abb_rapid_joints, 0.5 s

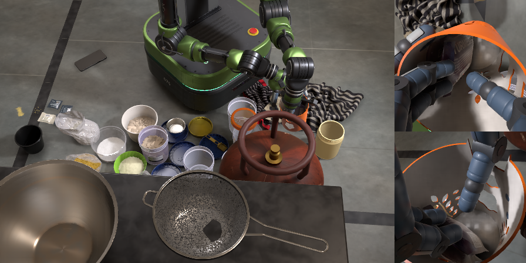R joints -20 -10 112 22 -31 111, 573 -65 292, 76 -7 -65, -36 -88 -32, 95, tips 0 -57 145, 12 54 146, -12 56 147. L joints -32 36 70 9 -93 147, 574 -65 303, -16 37 -91, 37 -84 -41, 12, tips 0 15 146, 12 -14 147, -12 -15 147. Torso joints 16. Camera 1228 -1002 1708, -47 35 -81, 64 77 -4
T_ROB_R: MoveAbsJ [-20.4,-9.6,111.5,22.1,-31.1,111.1], vmax, fine, tool0;
T_ROB_R: g_MoveTo 95.4;
T_ROB_R: Set_thumb [0.0,-57.3,144.5];
T_ROB_R: Set_index [11.5,54.0,146.4];
T_ROB_R: Set_middle [-11.5,56.4,146.7];
T_ROB_L: MoveAbsJ [-31.6,36.2,70.2,9.0,-92.8,146.6], vmax, fine, tool0;
T_ROB_L: g_MoveTo 12.4;
T_ROB_L: Set_thumb [0.0,15.1,145.6];
T_ROB_L: Set_index [11.5,-13.9,146.9];
T_ROB_L: Set_middle [-11.5,-14.8,147.2];
Set_torso [15.9];

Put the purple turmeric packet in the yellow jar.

T_ROB_R: MoveAbsJ [-19.0,-9.7,111.6,26.4,-31.6,110.1], vmax, fine, tool0;
T_ROB_R: g_MoveTo 80.1;
T_ROB_R: Set_thumb [0.0,-26.3,144.3];
T_ROB_R: Set_index [11.5,31.4,146.0];
T_ROB_R: Set_middle [-11.5,33.0,146.7];
T_ROB_L: MoveAbsJ [-33.2,39.8,63.3,4.9,-95.0,147.4], vmax, fine, tool0;
T_ROB_L: g_MoveTo 12.5;
T_ROB_L: Set_thumb [0.0,15.6,145.1];
T_ROB_L: Set_index [11.5,-13.9,147.0];
T_ROB_L: Set_middle [-11.5,-14.8,146.2];
